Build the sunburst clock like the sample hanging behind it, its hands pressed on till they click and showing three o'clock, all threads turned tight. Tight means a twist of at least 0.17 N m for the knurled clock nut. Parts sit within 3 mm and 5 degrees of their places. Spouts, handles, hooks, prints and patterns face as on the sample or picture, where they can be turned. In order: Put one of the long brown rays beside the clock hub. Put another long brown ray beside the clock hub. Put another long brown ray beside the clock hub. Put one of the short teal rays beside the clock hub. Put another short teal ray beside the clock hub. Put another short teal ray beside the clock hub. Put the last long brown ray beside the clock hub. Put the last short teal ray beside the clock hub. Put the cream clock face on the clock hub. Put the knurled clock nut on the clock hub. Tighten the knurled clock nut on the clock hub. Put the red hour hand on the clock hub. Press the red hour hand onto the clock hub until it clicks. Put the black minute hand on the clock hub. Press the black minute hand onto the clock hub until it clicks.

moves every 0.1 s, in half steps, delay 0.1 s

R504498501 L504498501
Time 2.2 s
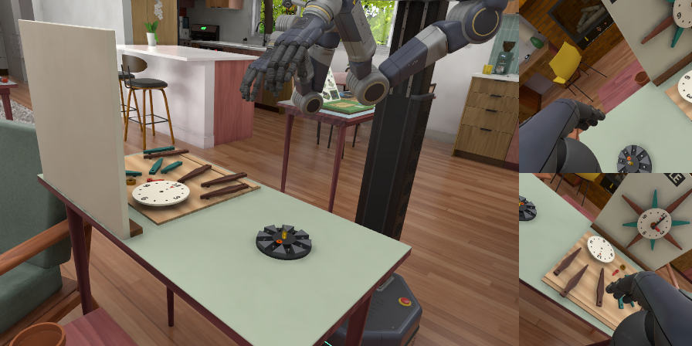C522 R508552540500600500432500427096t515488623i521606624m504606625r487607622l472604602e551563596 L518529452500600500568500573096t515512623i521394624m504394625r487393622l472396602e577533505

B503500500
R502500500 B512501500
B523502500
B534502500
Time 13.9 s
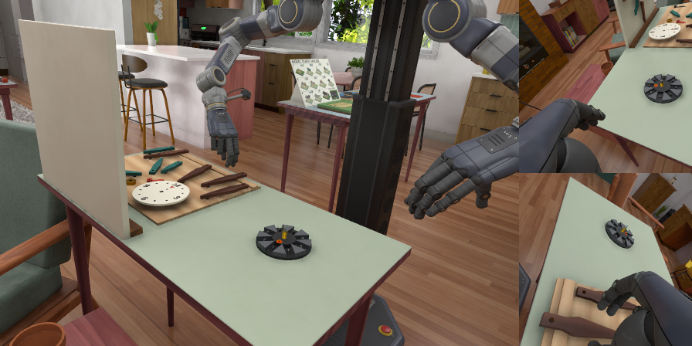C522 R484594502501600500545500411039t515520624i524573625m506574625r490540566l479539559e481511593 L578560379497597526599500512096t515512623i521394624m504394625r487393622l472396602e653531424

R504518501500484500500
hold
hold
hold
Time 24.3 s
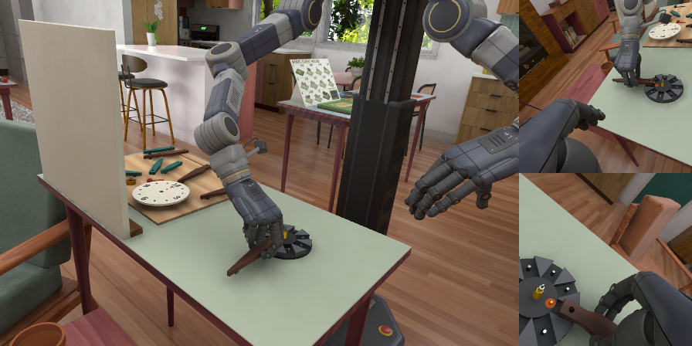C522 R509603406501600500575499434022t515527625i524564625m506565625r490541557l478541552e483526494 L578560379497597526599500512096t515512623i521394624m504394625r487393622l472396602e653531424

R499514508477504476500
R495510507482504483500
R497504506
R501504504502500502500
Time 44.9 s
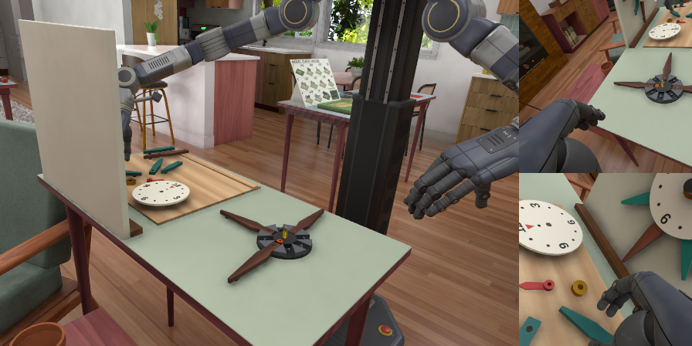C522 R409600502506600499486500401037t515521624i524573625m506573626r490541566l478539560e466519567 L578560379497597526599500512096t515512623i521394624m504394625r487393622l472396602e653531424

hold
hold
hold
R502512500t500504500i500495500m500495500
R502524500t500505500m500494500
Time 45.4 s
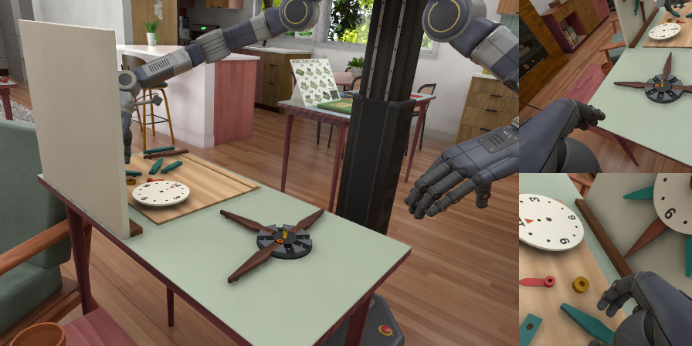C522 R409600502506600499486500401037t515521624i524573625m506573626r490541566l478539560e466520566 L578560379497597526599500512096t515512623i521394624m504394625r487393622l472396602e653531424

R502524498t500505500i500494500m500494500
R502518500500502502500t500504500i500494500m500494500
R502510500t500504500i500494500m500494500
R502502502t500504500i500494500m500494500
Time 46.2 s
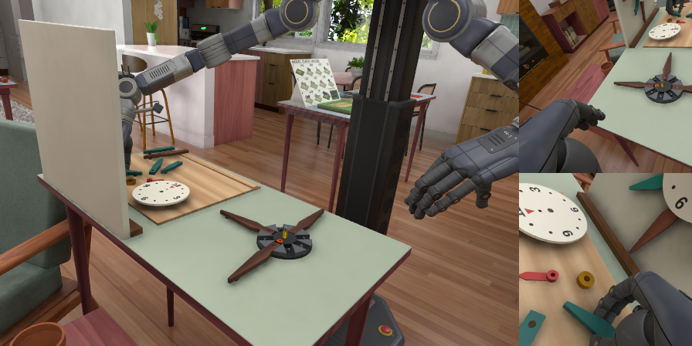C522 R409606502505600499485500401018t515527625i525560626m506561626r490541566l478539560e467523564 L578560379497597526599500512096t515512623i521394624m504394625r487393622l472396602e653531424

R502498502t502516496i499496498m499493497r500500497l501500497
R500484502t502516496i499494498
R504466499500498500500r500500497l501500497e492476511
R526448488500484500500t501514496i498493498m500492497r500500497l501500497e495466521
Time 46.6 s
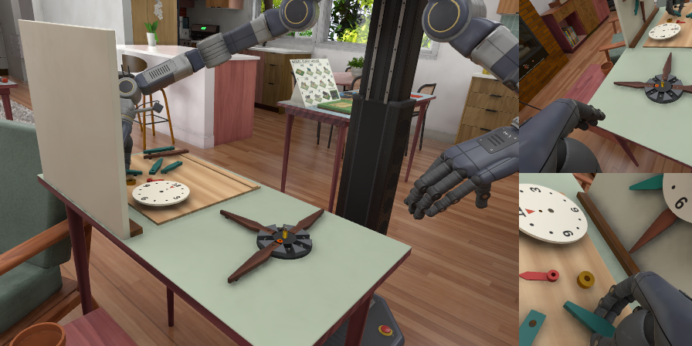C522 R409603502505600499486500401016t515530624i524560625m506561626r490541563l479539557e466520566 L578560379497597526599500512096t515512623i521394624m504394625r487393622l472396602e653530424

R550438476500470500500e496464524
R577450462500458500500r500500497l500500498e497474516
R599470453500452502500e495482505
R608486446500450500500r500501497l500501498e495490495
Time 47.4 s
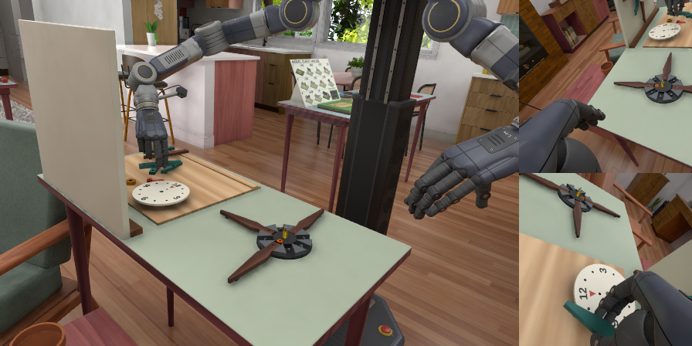C522 R446591483503600502548500412016t515530624i523560625m506561626r490541558l479540552e463513565 L578560379497597526599500512096t515512623i521394624m504394625r487393622l472396602e653531424

R610498447500450502500e484502447
R610498447500450502500t500514496r500501499l500501499e486504437
R610500447498450500500e487506427
R608500446498450500500e489504417
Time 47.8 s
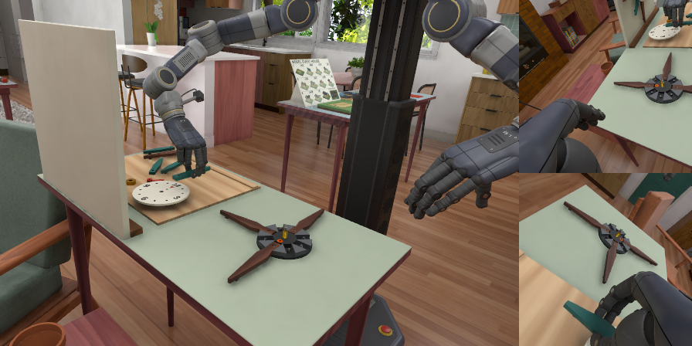C522 R470591470501600502578501437016t515530624i523560625m506561626r490542556l478542551e460514551 L578560379497597526599500512096t515512623i521394624m504394625r487393622l472396602e653530424

R608498446498450500500e494506410
R609498449498450500500e501506403
R609500449498450500500e511508394
R608504446498450500500e524512388
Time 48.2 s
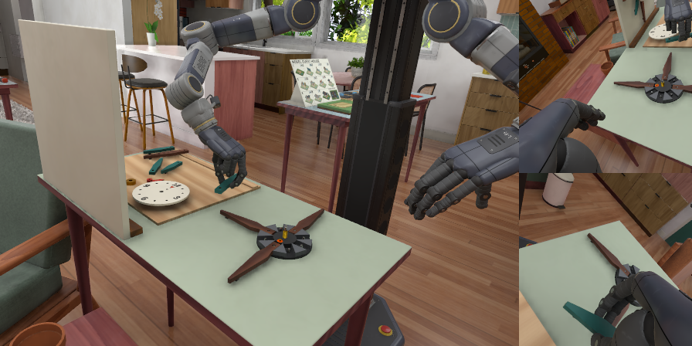C522 R494592458500600502596500472016t514530624i523560625m506561626r490543556l478542551e460515530 L578560379497597526599500512096t515512623i521394624m504394625r487393622l472396602e653531424

R605512450498452500500e536518386
R592530456498454500500e545520396
R572544467498460500500e551526411
R539544484498476500500e539524447
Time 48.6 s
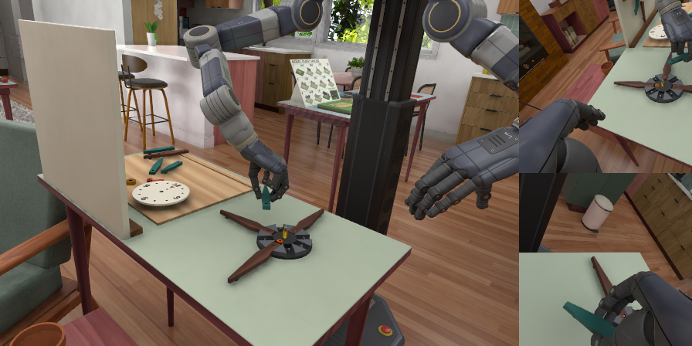C522 R516597447500600501600500509016t514530624i523560625m506561626r490543556l478542551e469519507 L578561379497597526599500512096t515512623i521394624m504394625r487393622l472396602e653531424

R511534498498490500500
R499518504
hold
hold
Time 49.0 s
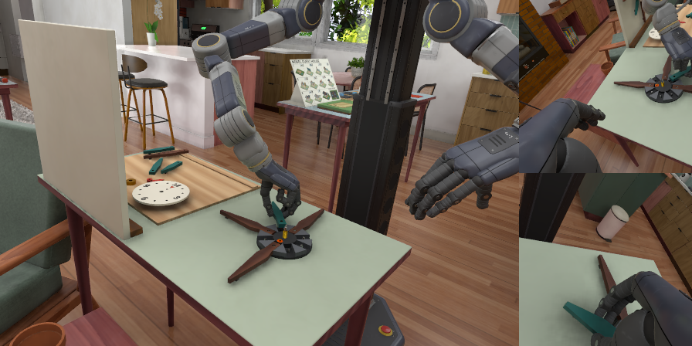C522 R519603446500600500599500516016t514530624i523560625m506561626r490543556l478542551e472522504 L578560379497597526599500512096t515512623i521394624m504394625r487393622l472396602e653531424

hold
R496504499501502478500
R494510499504504460500
R494510501502504472500
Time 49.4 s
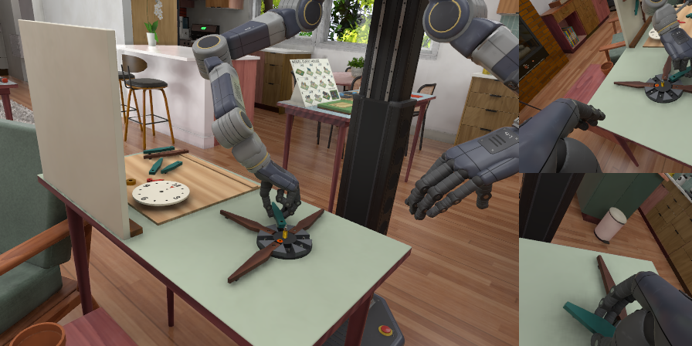C522 R519604445511599501598489515016t514530624i523560625m506561626r490543556l478542551e474527505 L579560379497597526599500512096t515512623i521394624m504394625r487393622l472396602e653531424

R496506501
R498504502499500504500
R502506502498500512500
R506508503497500522500
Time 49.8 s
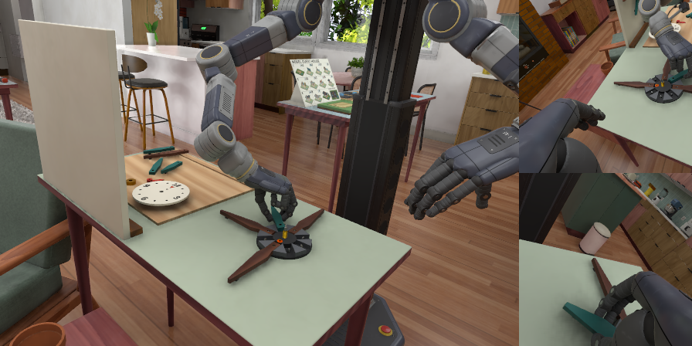C522 R519605445517599502598483514016t514530624i523560625m506561626r490543556l478542551e475528505 L578560379497597526599500512096t515512623i521394624m504394625r487393622l472396602e653531424

R508508503496500528500e489476494
R505504505497500518500
R501500504499500506500
hold
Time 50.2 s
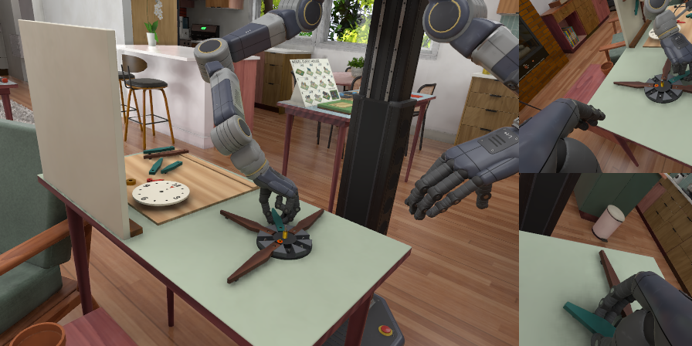C522 R519607445502600500599498514016t514530624i523560625m506561626r490543556l478542551e473525505 L578560379497597526599500512096t515512623i521394624m504394625r487393622l472396602e653531424

hold
Rt501511497i500495498m499494497
R500496502t500504499i500498499m500498499
Rt500499500i500501500m500501500
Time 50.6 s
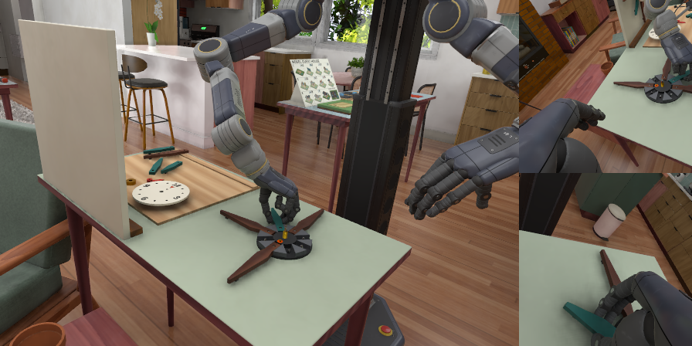C522 R519607445502600500599498514016t514529624i524560625m506561626r490543556l478542551e473524505 L578560379497597526599500512096t515512623i521394624m504394625r487393622l472396602e653531424

R502492502t500498500i499502500m500502500
R502480502t500497500i499504500m500503500
R497466506500504500500t500496500i500504500m500504500
R483450516500526500500t501493500i500509500m500509500r500500503l500498504e464476545
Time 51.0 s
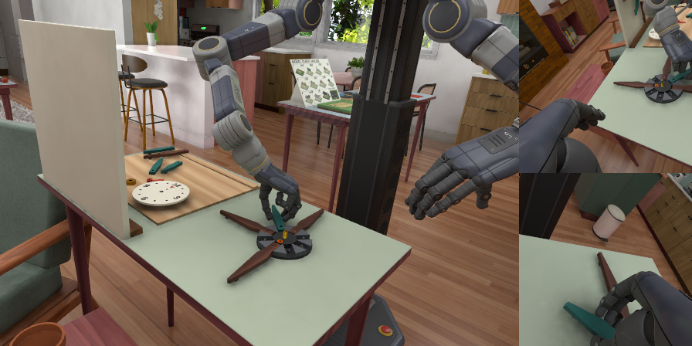C522 R519603445502600500599498513023t514526624i523564625m506565626r490543556l478542551e471523506 L578560379497597526599500512096t515512623i521394624m504394625r487393622l472396602e653531424

R467442529498550500500t501496500i501508500r500499504l500499503e446470583
R452454545498564500500r500498507l501498506e447474613
R440470557500570500500r500499504l501500503e459480627
R436482561500572500500r500501503l500500503e473480629
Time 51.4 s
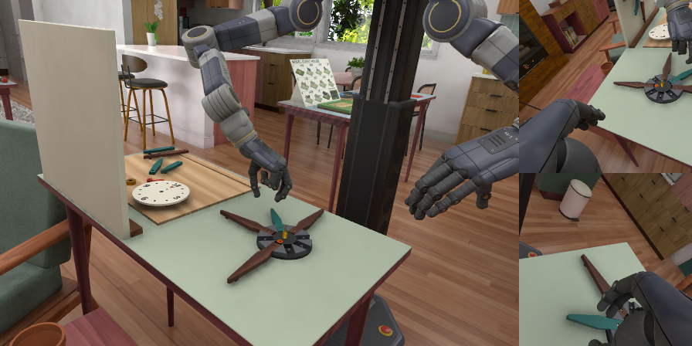C522 R509593454501600498595499468035t515522624i524572625m506572626r490541562l479540556e461517529 L578560379497597526599500512096t515512623i521394624m504394625r487393622l472396602e653530424

R436490561498572500500r500500502l500500502e486476625
R434494560498572500500r500500502e497470619
R434498560500570500500
R436500559502568502500r500500501l501500501
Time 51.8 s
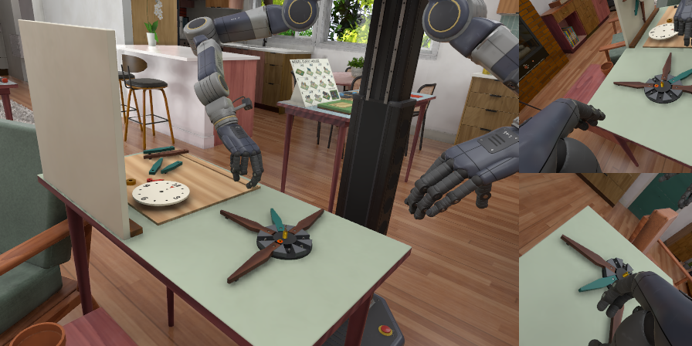C522 R494591467499600497564498423035t515522624i524572625m506572626r490541564l478540558e460510556 L578560379497597526599500512096t515512623i521394624m504394625r487393622l472396602e653530424

R439500555500564502500r500499501
R443498550500560500500
R448498546500558500500r500499501l500499501
R448500546500558500500
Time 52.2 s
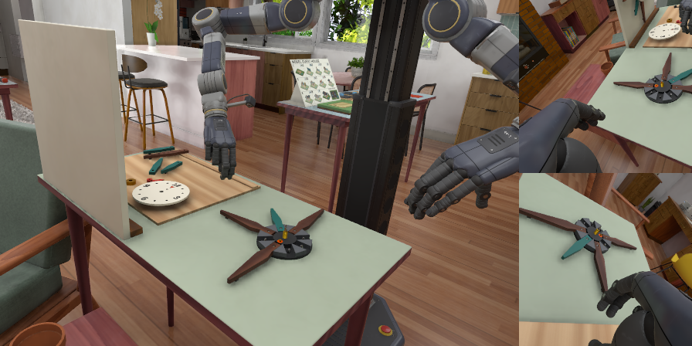C522 R481591478497600497521498402035t515522624i524572625m506572626r490540566l479539559e464504573 L578560379497597526599500512096t515512623i521394624m504394625r487393622l472396602e653530424

R448502548502558500500
R441500553502564502500
R434498558502570502500
R432498560502572502500
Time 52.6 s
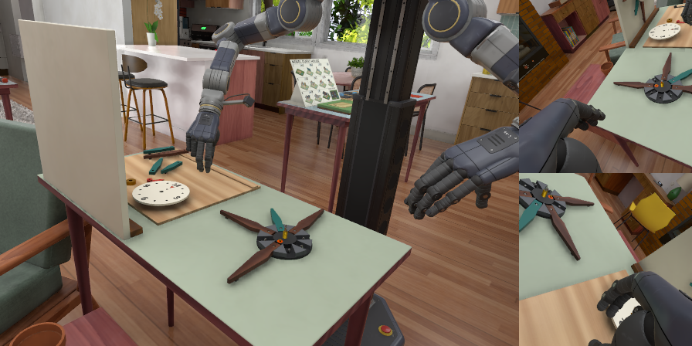C522 R468591490496600500472499404035t515522624i524572625m506572626r490540566l479539560e482519590 L578560379497597526599500512096t515512623i521394624m504394625r487393622l472396602e653530424

R432500558502572502500
R432500558502572502500e557546513
R432500560502572502500e519514505
R432502560502572500500e496500497
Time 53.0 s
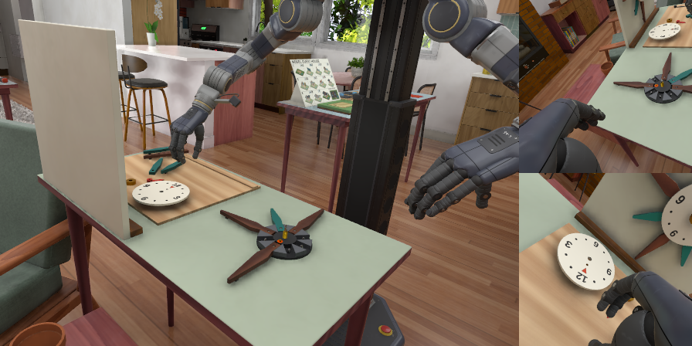C522 R453591503496600502426499433035t515522624i524572625m506572626r490540566l479539560e495529595 L578560379497597526599500512096t515512623i521394624m504394625r487393622l472396602e653531424

R432504560502572500500e485498490
R432504558502572502500e491516482
R434508556502572502500e500536472
R439518553502570500500e500546462
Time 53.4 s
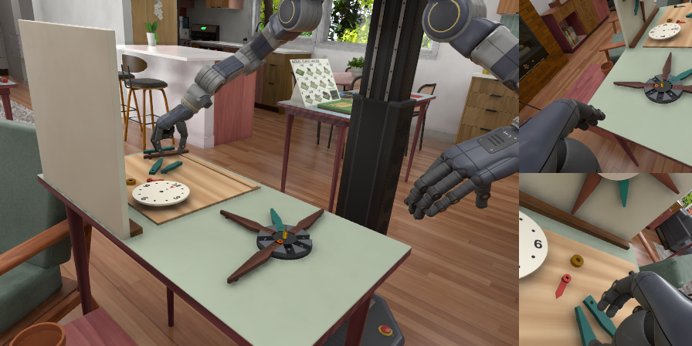C522 R437592516498600505401499483035t515522624i524572625m506572626r490540566l479539560e494532591 L578560379497597526599500512096t515512623i521394624m504394625r487393622l472396602e653530424

R444528548502564500500e495542457
R467534529502542500500
R490534511500520500500
R500520502500506500500
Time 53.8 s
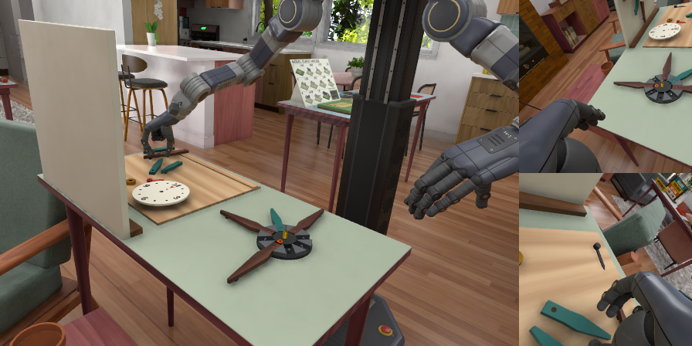C522 R429599523500600506401499517035t515522624i524572625m506572626r490540566l479539560e494539585 L578560379497597526599500512096t515512623i521394624m504394625r487393622l472396602e653530424

R502506500
hold
hold
R500512500t500504500i500496500m500495499
R500524500t500505500i500495500m500494499
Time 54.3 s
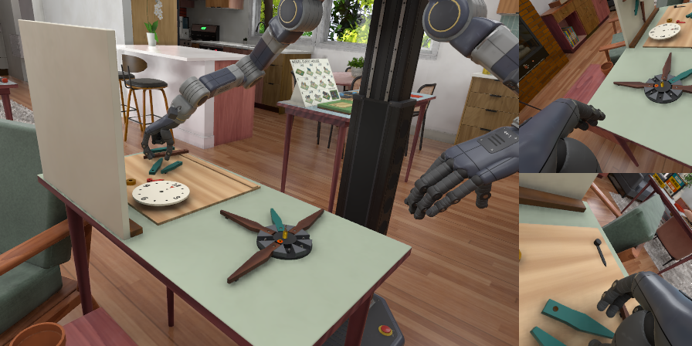C522 R429600523500600506401499517035t515522624i524572625m506572626r490540566l479539560e495540584 L578560379497597526599500512096t515512623i521394624m504394625r487393622l472396602e653530424

R502524502t500505500i500495500
R502518502t500504500i500495500m500495500
R502510502t500504500i500495500m500496500
Rt500504500i500495500m500496500
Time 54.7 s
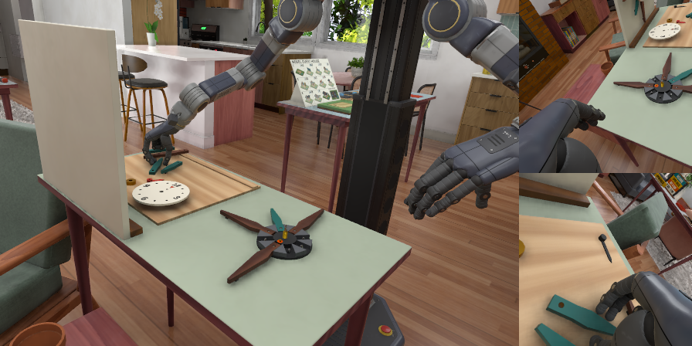C522 R429605523500600506401499517022t515528624i524565625m506565625r490540566l479539560e496541583 L578560379497597526599500512096t515512623i521394624m504394625r487393622l472396602e653530424

Rt500504500i500495500m500496500
Rt500504500i500495500m500496500
Rt500504500i500495500m500496500
Rt500499500i499500500m500498500
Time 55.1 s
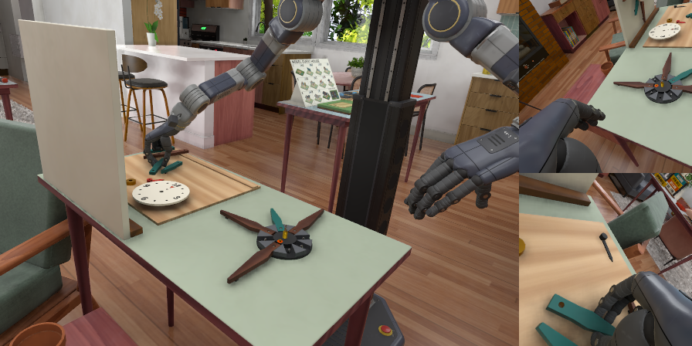C522 R429606523500600506401499517014t515531625i524560626m506561625r490540566l479539560e496541583 L578560379497597526599500512096t515512623i521394624m504394625r487393622l472396602e653530424

R500496500t501506498i499497499m500498499r500500499l500500499
R500482500t501512496i499495498m500496498r500500497l501500498
R505464497500496500500t502516495i499492497m500495497l501500497e491486509
R520448475500482500500r500500497e486478514
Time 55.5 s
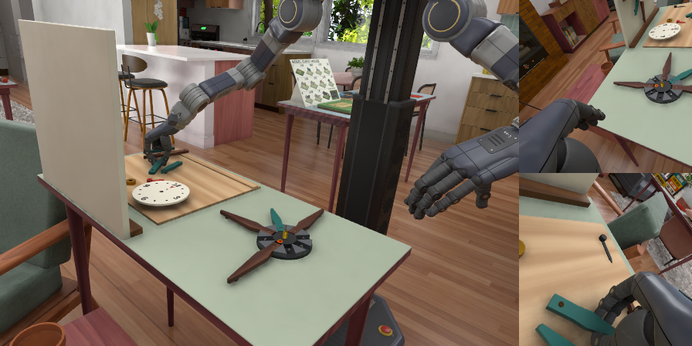C522 R429603523500600506401499516012t515532624i524560626m506560625r490540564l479539558e495540584 L578560379497597526599500512096t515512623i521394624m504394625r487393622l472396602e653530424

R539438444498466500500t501514496m500494498r500500497l501500497e482478511
R558452416498456500500r500500497e476484496
R571474400498450500500r500500497l501501498e473494481
R574490392498448500500r500500497l500500498e468500471
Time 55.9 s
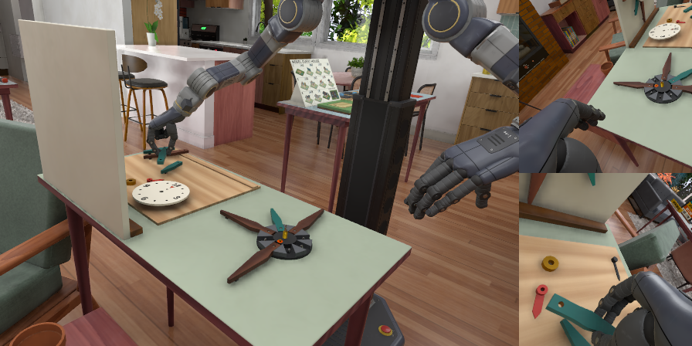C522 R439592508498600505401499489012t515533624i524560625m507559625r490540561l479539555e490537583 L578560379497597526599500512096t515512623i521394624m504394625r487393622l472396602e653530424

R574498392498448500500e464502460
R574500392498448498500m499494497r500501498l500500498e461504451
R576500393498448498500e460504443
R574498392496450497500e462502435
